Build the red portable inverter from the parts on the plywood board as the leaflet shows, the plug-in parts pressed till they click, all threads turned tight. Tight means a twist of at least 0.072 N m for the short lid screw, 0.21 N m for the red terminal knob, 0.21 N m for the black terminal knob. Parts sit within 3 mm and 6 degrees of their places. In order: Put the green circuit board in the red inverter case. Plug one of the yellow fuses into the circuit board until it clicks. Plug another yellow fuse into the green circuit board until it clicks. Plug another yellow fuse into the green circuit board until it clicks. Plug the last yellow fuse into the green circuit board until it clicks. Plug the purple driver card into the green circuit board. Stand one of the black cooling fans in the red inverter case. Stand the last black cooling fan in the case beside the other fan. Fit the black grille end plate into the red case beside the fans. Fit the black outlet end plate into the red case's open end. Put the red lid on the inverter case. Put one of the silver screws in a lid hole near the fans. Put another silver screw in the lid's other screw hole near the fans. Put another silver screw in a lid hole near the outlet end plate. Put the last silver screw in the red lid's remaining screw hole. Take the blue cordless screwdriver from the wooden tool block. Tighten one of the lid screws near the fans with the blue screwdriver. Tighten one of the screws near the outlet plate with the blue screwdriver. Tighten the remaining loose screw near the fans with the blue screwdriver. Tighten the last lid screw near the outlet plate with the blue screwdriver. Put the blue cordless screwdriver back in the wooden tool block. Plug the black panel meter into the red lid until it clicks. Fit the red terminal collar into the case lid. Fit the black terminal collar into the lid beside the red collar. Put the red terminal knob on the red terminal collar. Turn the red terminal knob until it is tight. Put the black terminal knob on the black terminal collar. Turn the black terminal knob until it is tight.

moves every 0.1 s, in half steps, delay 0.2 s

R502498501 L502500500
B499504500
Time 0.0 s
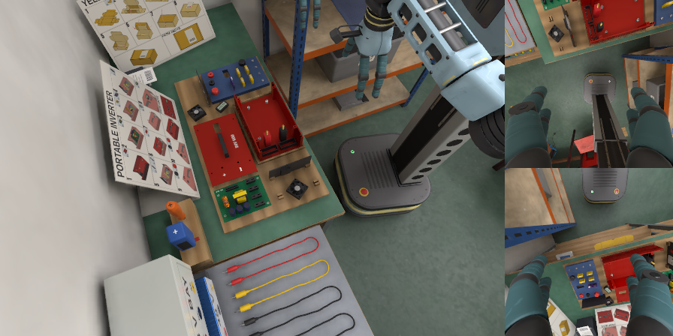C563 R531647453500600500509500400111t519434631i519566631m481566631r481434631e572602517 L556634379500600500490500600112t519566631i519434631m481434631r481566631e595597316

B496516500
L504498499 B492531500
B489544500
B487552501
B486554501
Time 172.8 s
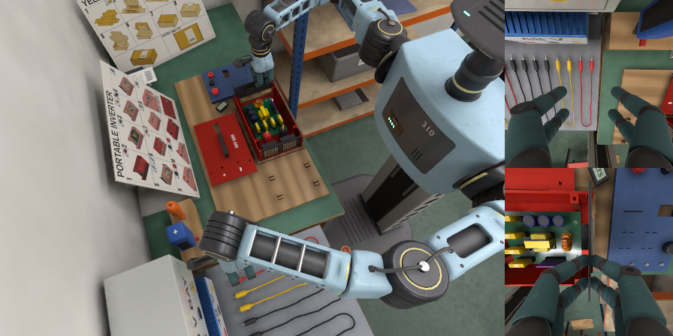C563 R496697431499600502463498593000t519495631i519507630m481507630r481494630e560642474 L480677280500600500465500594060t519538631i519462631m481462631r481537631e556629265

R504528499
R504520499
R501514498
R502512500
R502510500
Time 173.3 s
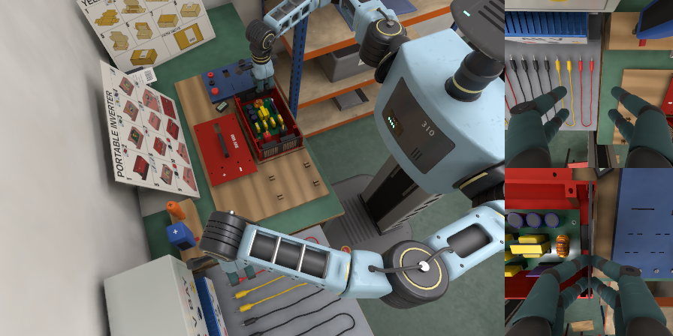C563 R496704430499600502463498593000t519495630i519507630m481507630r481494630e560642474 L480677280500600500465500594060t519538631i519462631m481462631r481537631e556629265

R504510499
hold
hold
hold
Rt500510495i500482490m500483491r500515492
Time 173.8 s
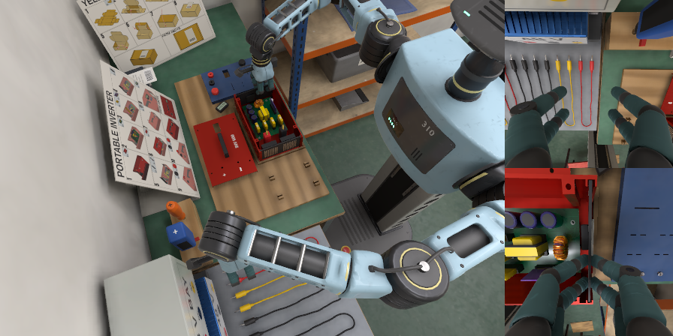C563 R496706430499600502463498593000t519495631i519507630m481507630r481494630e559642474 L480677280500600500465500594060t519538631i519462631m481462631r481537631e556629265

Rt500499500i500499500m500501500r500500501
Rt500498500i500502500m500502500r500498500
Rt500496500i500504500m500504500r500496500
Rt500491500i500508500m500508500r500492500
Rt500490500i500509500m500509500r500491500
Rt500494500i500505500m500505500r500494500
Ri500501500r500497500
R502492500
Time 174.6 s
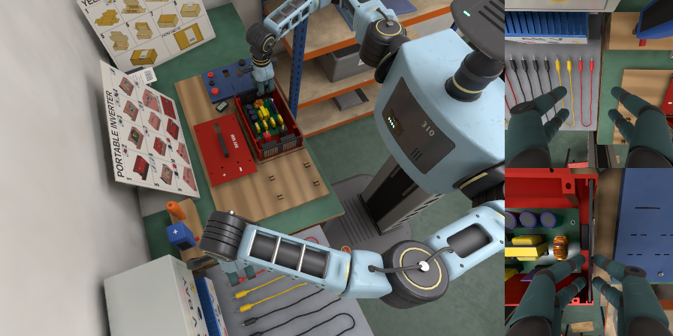C563 R497706430499600501463498593012t519486631i519515631m481514631r481487631e559642474 L480677280500600500465500594060t519538631i519462631m481462631r481537631e556629265

R502478500
R502466500
R503458497
R499460494500496500500t500494500i500506500m500506500r500494500
R494464485500490500500
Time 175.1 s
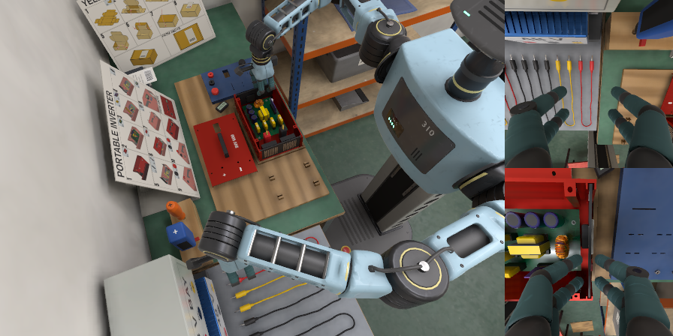C563 R497702430498600501463498593016t519484631i519516631m481516631r481484631e560642474 L480677280500600500465500594060t519538631i519462631m481462631r481537631e556629265

R482472468500474500500
R465484441500452498500
R451492419500432498500
R444498407500422498500e398488453
R443498405500420500500e400482447 Le499498502
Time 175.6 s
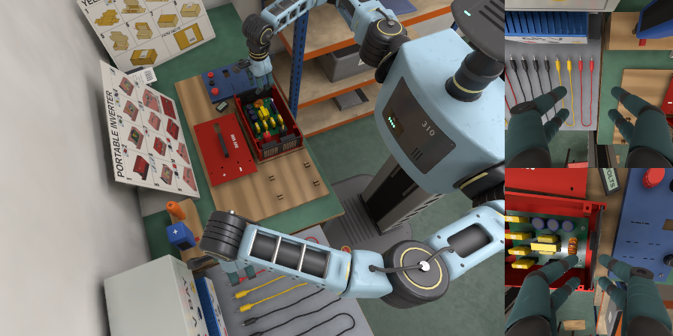C563 R494697426499600501451498587027t519478631i519521631m481522631r481479631e555641473 L481677280500600500465500594060t519538631i519462631m481462631r481537631e556629265

R443500405500420500500
R443498405500422502500
R443498405499422502500
R443498405499422502500
R443498405498420500500
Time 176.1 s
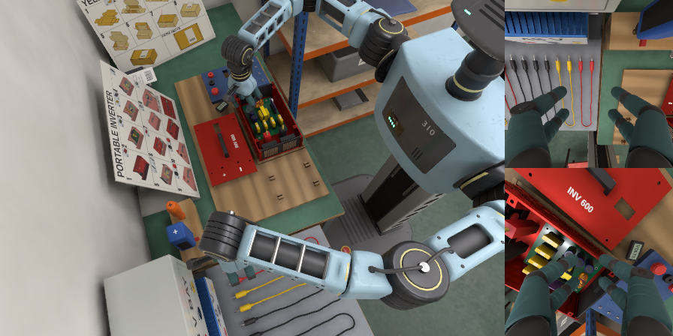C563 R479696404500600501409500541027t519478631i519522631m481522631r481478631e530638458 L480677280500600499465500594060t519538631i519462631m481462631r481537631e556628264

R443500405498420500500
R443500405498420500500e437490404
R453506419499432502500e450494416
R467516442499450502500
R482522468499472502500
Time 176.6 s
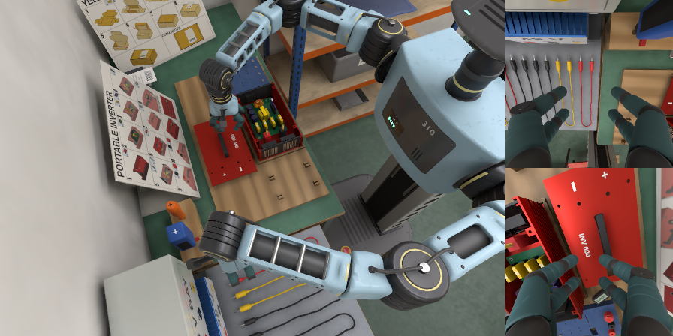C563 R466697384501600500401501483027t519478631i519522631m481522631r481478631e516636440 L480677280500600499465500594060t519538631i519462631m481462631r481537631e556628264

R492524485
R499518496
R502510500500500502500
hold
hold
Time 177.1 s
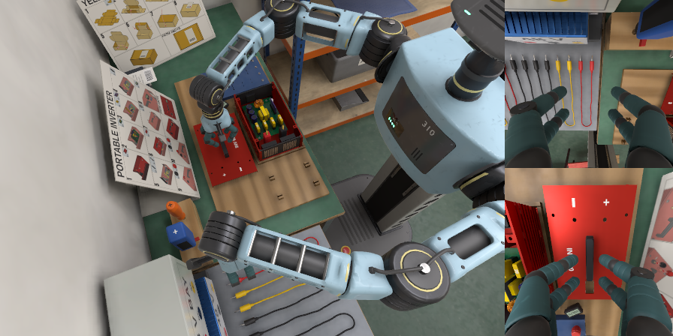C563 R463701378501600500406500466027t519478631i519522631m481522631r481478631e513637435 L480677280500600500465500594060t519538631i519462631m481462631r481537631e556628264

hold
hold
R502516500
R500534500
R500544498
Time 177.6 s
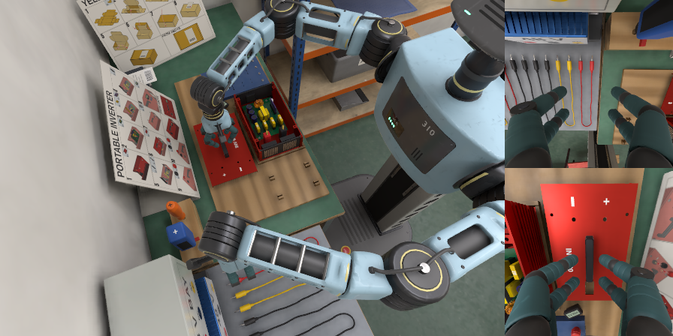C563 R463701378500600500406500466027t519478631i519522631m481522631r481478631e513637435 L480677280500600500465500594060t519538631i519462631m481462631r481537631e556628264

R500538498500500502500
R501526498
R504516499t500505500i500494500m500495500r500505500
Rt500511500i500489500m500489500r500511500
Rt500511500i500489500
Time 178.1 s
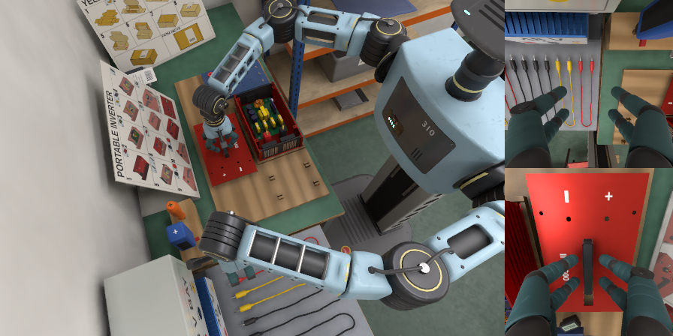C563 R462709378500600500406500466026t519479631i519521631m481522631r481479631e513640434 L480677280500600500465500594060t519538631i519462631m481462631r481537631e556628264

Rt500503499i500495498m500496499r500504499
Rt500508496i500486494m500487494r500513494
Rt500515492i500476487m500477488r500524487
R502494500t500519491i500471484m500473485r500528484
R502472500
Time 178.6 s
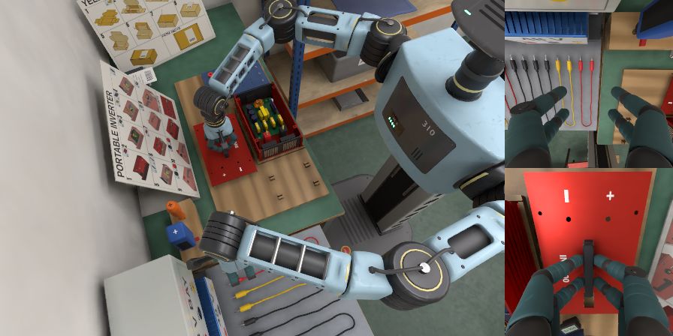C563 R462710378500600500406500466009t519487630i519513630m481513630r481487630e513641434 L480677280500600500465500594060t519538631i519462631m481462631r481537631e556628264

R502446500
R504416499i500473484
R504398501
R509390504
R518394514
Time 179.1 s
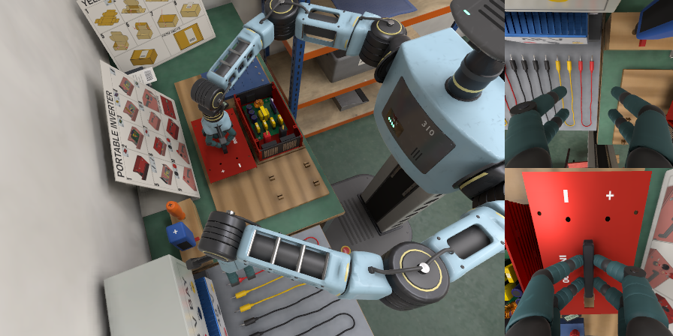C563 R462699378499600500406499466007t519488630i519512630m481512629r481488630e514637435 L480677280500600500465500594060t519538631i519462631m481462631r481537631e556628264

R549420539
R579450567500498498500
R591480574500496498500
R579496567
R551508541
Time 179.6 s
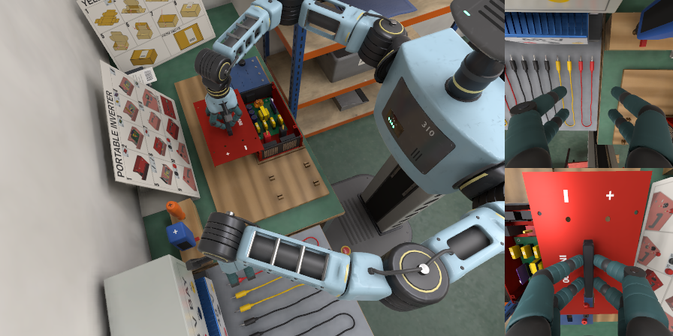C563 R471684385499600500406499466007t519488630i519512630m481512629r481488630e518633443 L480677279500600500465500594060t519538631i519462631m481462631r481537631e556628264

R525512518
R509510504
R504506499
hold
hold
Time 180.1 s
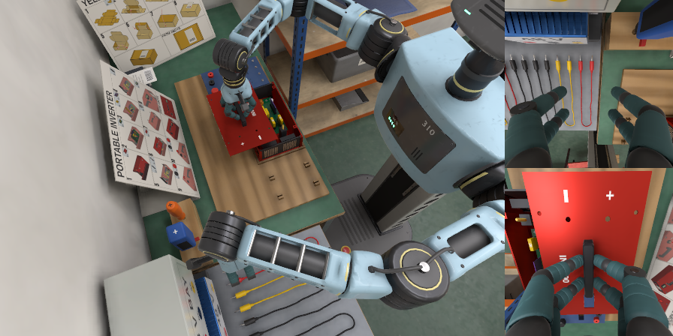C563 R479686392500600500406500465007t519488630i519512630m481512629r481488630e525635453 L480677280500600500465500594060t519538631i519462631m481462631r481537631e556628264

hold
hold
hold
R515496502
R529498509
R548498517
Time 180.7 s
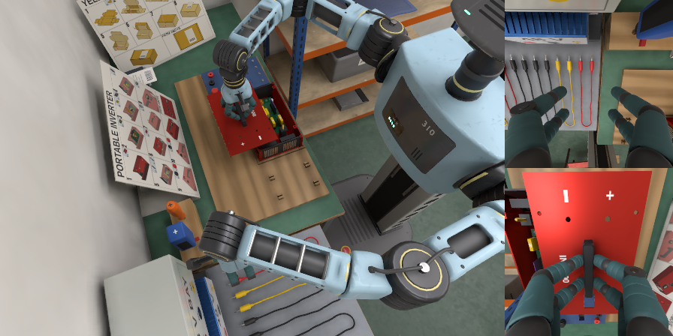C563 R479686392500600500406500465007t519488630i519512630m481512629r481488630e526635454 L480677280500600500465500594060t519538631i519462631m481462631r481537631e556628264

R559500520
R565500523
R570500524502500500500
R570500524
R568502524502500500500
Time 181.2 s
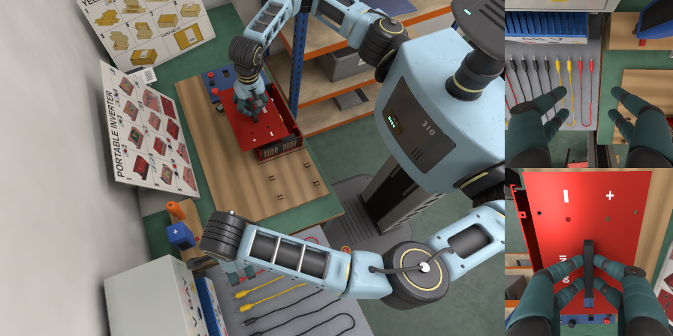C563 R489687396499600499406499465007t519488630i519512630m481512629r481488630e531636459 L480677280500600500465500594060t519538631i519462631m481462631r481537631e556628264

R552508518
R533514510
R516514504
R506512500
R504508499
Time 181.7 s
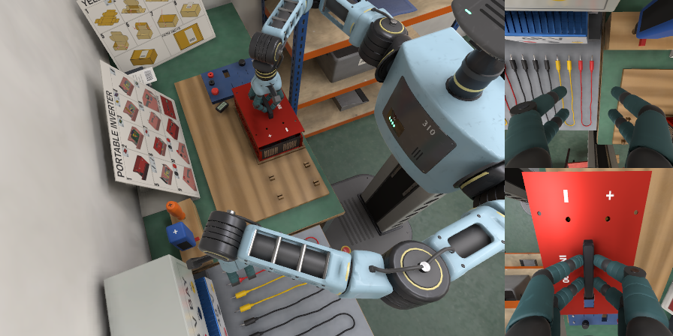C563 R500689400499600500406499465007t519488630i519512630m481512629r481488630e540638465 L481677280500600500465500594060t519538631i519462631m481462631r481537631e556628264

R504506499
R504506499
R502508500
R502510500
R502512500
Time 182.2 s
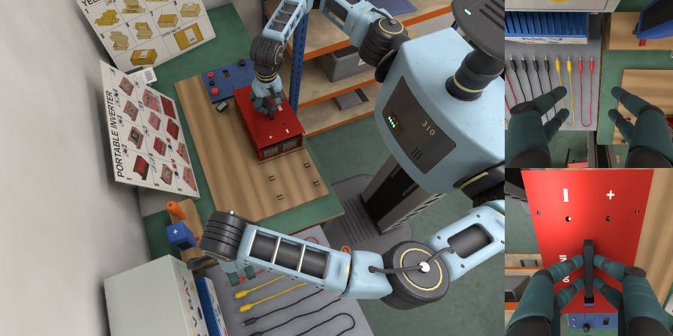C563 R500691400499600500406499465007t519488629i519512630m481512629r481488630e540638466 L480677280500600500465500594060t519538631i519462631m481462631r481537631e556628264

R504512499
R503516497
R503520497
R501522498
R501526498
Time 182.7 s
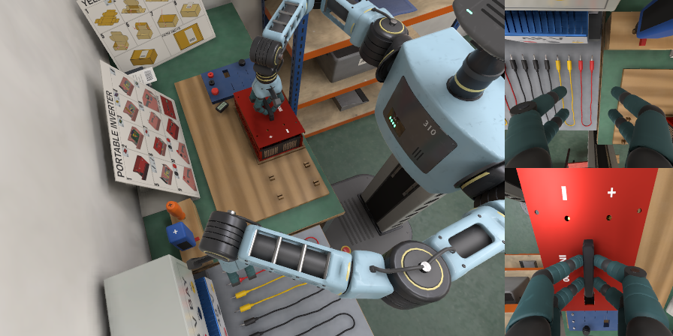C563 R500692400499600499406499465007t519488629i519511629m481512629r481488630e540639466 L481676280500600500465500594060t519538631i519462631m481462631r481537631e556628265

R501526498
Rt500512494i500480488m500479488r500522487
hold
hold
Rt500498502i500500501m500500501r500501501
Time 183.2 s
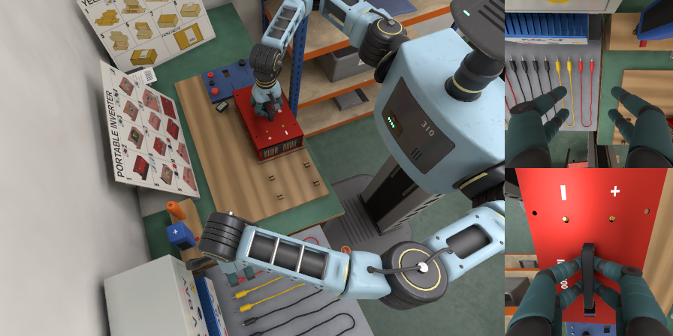C563 R500696400500600500406500465000t519494627i519504627m481505627r481494627e540639466 L480677279500600500465500594060t519538631i519462631m481462631r481537631e556628264

Rt500505498i500489495m500489495r500512495
R502498500t500513494i500479488m500479488r500522487
R502498500500500500500t500501500i500498500m500498500r500504499
R502500500501500498500t500507497i500488494m500488494r500514493
R502500500503500495500t500513493i500480487m500480487r500523486
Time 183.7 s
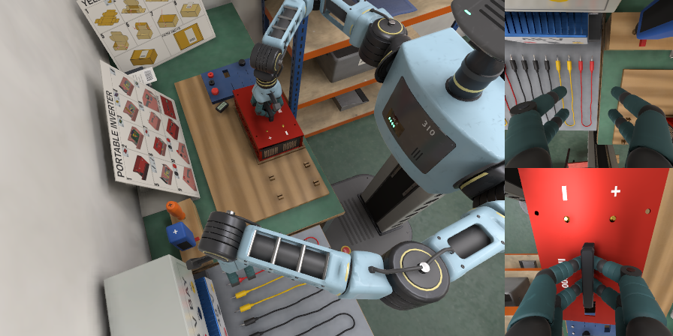C563 R500696400500600500406500465000t519493628i519504627m481504627r481493628e540639466 L480677280500600500465500594060t519538631i519462631m481462631r481537631e556628264

R502502500502500493500t500513493i500481488m500480488r500522487
R502502500502500493500t500512494i500482490m500482490r500521488
R502502500502498493500t500511495i500483491r500520489
Rt500496502i500505503m500504502r500498501
Rt500502500i500496499m500495498r500507497
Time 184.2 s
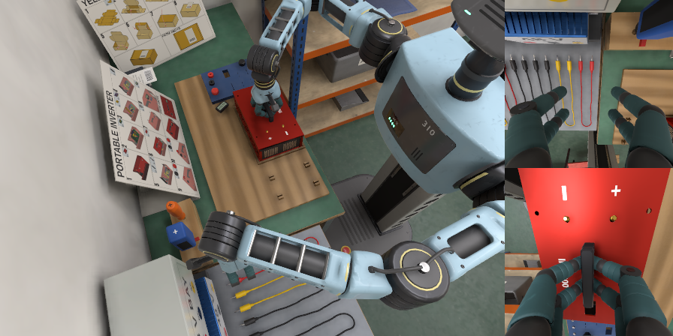C563 R500697400504600502406505465000t519493628i519504627m481504628r481494629e538639464 L480677280500600500465500594060t519538631i519462631m481462631r481537631e556628264

Rt500508496i500487494m500487493r500516492
Rt500511495i500485492m500484492r500519490
Rt500508496i500487493m500487493r500516491
Rt500506497i500490495m500490495r500513493
R502500500t500505498i500492496m500491496r500511494
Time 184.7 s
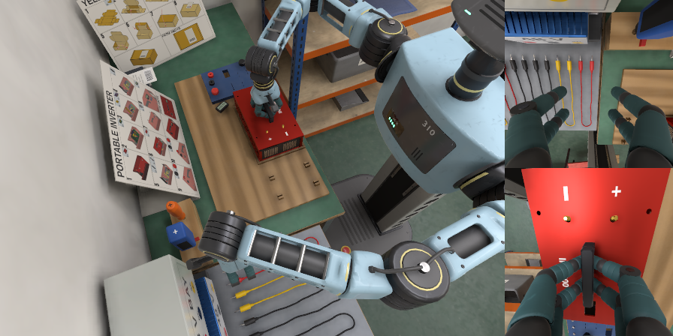C563 R500697400505600502407506464000t519493629i519504628m481505628r481493630e538639464 L480677280500600500465500594060t519538631i519462631m481462631r481537631e556628264

R500504500t500504498m500492496r500511495
Ri500493496r500510495
R502502500i500493497m500493497
R502502500
R502502500t500505498i500492496m500491496r500512494
R502504500i500491496
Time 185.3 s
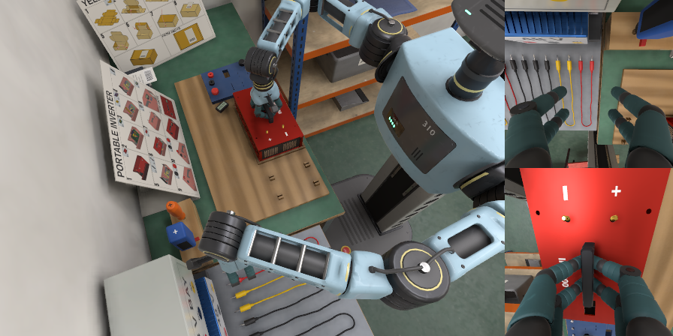C563 R500698400505600502407506464000t519492629i519504628m481505628r481493630e537640464 L481677280500600500465500594060t519538631i519462631m481462631r481537631e556628264

hold
R502504500
Rr500511495
R502502500i500492496m500492496
hold
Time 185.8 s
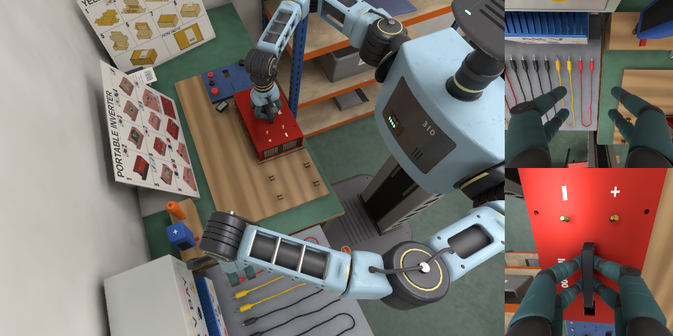C563 R500699400505600503407506464000t519492629i519505628m481505629r481493629e537640464 L480677280500600500465500594060t519538631i519462631m481462631r481537631e556628264

hold
R504498501t500502499i500496498m500496498r500505498
R504496501t500499500i500500501m500500501r500499500
Rt500498500i500502500m500502500r500498500
Rt500496500i500504500m500504500r500496500
R504496499t500489501i500513501m500513501r500489501
Rt500489501i500517501m500517501r500488501
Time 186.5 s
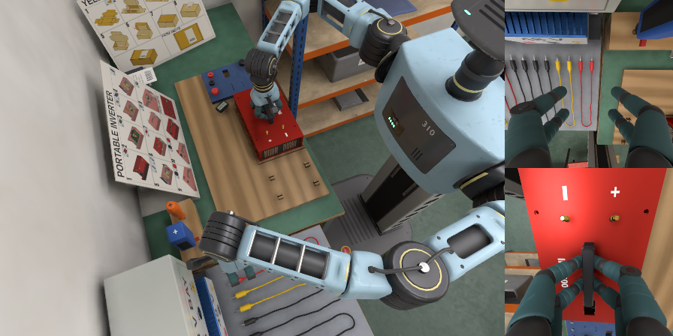C563 R500699400505600502407506464000t519491629i519506629m481506629r481491630e537640464 L480677280500600500465500594060t519538631i519462631m481462631r481537631e556628265

Rt500491501i500517501m500516501r500489501
Rt500495501i500510501m500510501
Ri500507501m500506501
R502500500m500504501r500498500
Rt500499500i500503501
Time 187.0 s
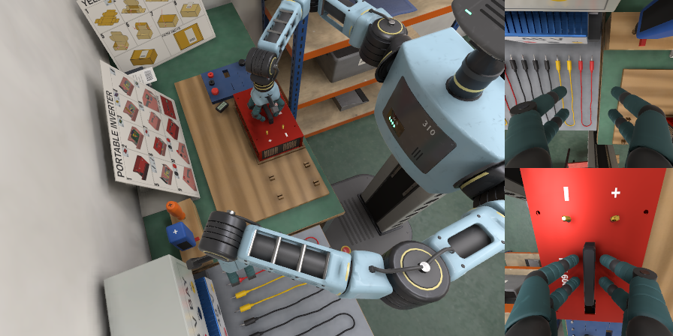C563 R500699400505600502407505464029t519478631i519523630m481523630r481478631e537640464 L481677280500600500465500594060t519538631i519462631m481462631r481537631e556628265

Ri500503501m500503501
Ri500502501
Ri500502501m500502501
Ri500501501m500501501
R502498500i500501501
R502486500499500502500i500500501
R502472500499500504500i500500501m500500501
R502460500497500505500i500499500m500499500
R504456499497500505500i500498499m500498499
R504456499497500505500m500498499
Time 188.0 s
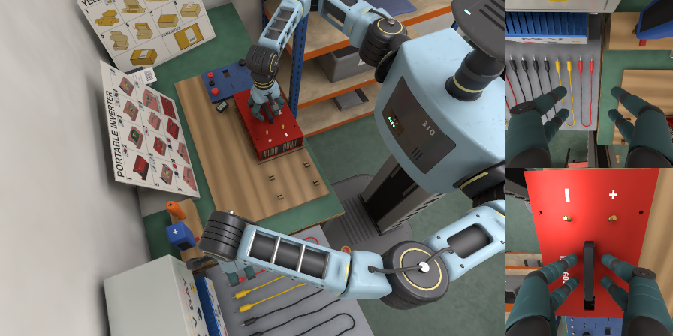C563 R500696400503600502407504464031t519477631i519525632m481525632r481477631e538639464 L480677280500600500465500594060t519538631i519462631m481462631r481537631e556628265

R504458499499500504500
R502470500
hold
hold
hold
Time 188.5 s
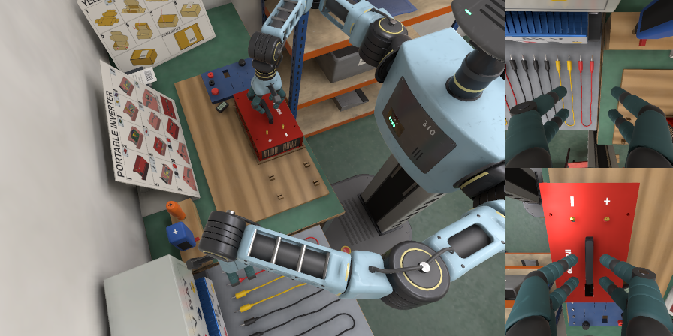C563 R500688400500600500407500464029t519477631i519523631m481523631r481477631e540638465 L480677280500600500465500594060t519538631i519462631m481462631r481537631e556628265

hold
Rt500494502i500506502m500506502r500494502
Rt500480504i500520504m500520504r500480504
Rt500467502i500534502m500534502r500466502
Rt500466499i500537499m500537499r500463499
Rt500474497i500528497m500527497r500472497
hold
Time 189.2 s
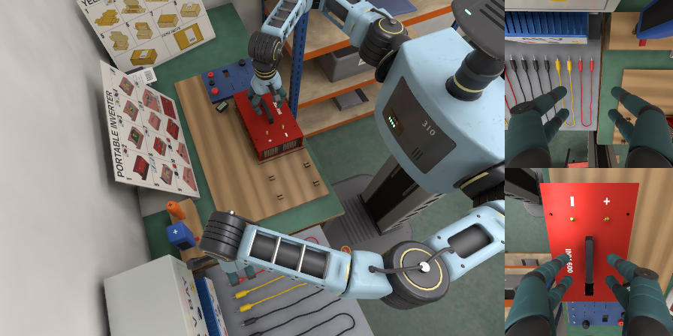C563 R500688400500600500407500464062t519459635i519538634m481539635r481461635e540638465 L480677280500600500465500594060t519538631i519462631m481462631r481537631e556628265

hold
Rt500499499r500498499
R502498501500502500500t500506499i500495499m500495499r500505499
R504500516500510500500t500512499i500488499m500489499r500512499
R502500534500520500500t500511500
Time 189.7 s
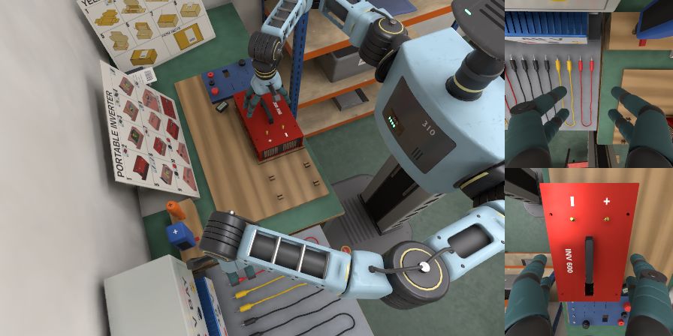C563 R500688400500600500407500464111t519434631i519566632m481565632r481434632e540638465 L480677280500600500465500594060t519538631i519462631m481462631r481537631e556628265

R503502555500532502500t500512500i500489500m500489500r500511500
R503502569500540502500t500512500i500488500m500489500r500511500
R502504582500548500500t500512496i500488496m500488497r500512497
R501506593500554500500t500512489i500488492m500489493r500511493e566518527 Le497500505
R500506599500558500500t500517482i500485485m500486486r500513486
